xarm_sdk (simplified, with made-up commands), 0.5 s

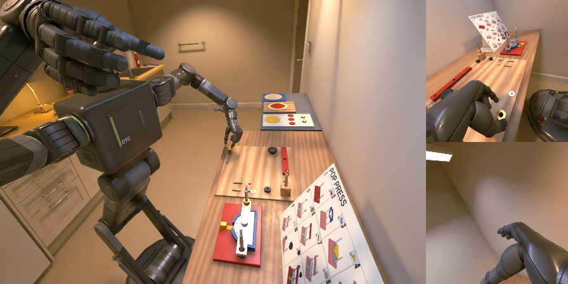R 489 -270 686, 85 35 -39, 45 -88 19, 96, tips 15 -12 123, 21 106 124, 4 106 125, -13 107 122, -28 104 102. L 195 481 75, -20 -38 -91, -88 47 0, 25, tips 15 -19 124, 15 -74 126, 6 -43 74, -10 -40 66, -22 -39 60. Base. Camera 693 -460 716, -47 73 -50, 87 49 -10
right.set_servo_cartesian([489.2, -269.9, 686.2, 154.6, -64.3, 50.1])
right.set_gripper_position(850)
right.move_thumb(14.9, -12.0, 123.1)
right.move_index(21.1, 105.6, 124.2)
right.move_middle(3.9, 106.3, 125.3)
right.move_ring(-12.5, 106.7, 121.6)
right.move_little(-28.2, 104.3, 102.2)
left.set_servo_cartesian([195.1, 481.3, 75.4, -179.8, -25.1, -118.0])
left.set_gripper_position(219)
left.move_thumb(15.2, -19.1, 124.4)
left.move_index(14.8, -74.4, 125.8)
left.move_middle(6.4, -43.2, 74.0)
left.move_ring(-10.1, -40.4, 65.8)
left.move_little(-21.6, -38.7, 59.7)
base.move(0.0, 0.0, 0.0)

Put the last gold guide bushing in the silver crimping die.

right.set_servo_cartesian([489.5, -269.7, 686.1, 154.7, -64.3, 50.1])
left.set_servo_cartesian([198.4, 480.6, 35.5, -180.2, -25.0, -117.4])
left.set_gripper_position(222)
left.move_thumb(15.1, -19.1, 124.4)
left.move_index(14.7, -74.2, 125.8)
left.move_middle(6.4, -43.3, 74.2)
left.move_ring(-10.2, -40.3, 65.4)
left.move_little(-21.4, -38.7, 59.8)
base.move(0.0, -0.1, 0.0)
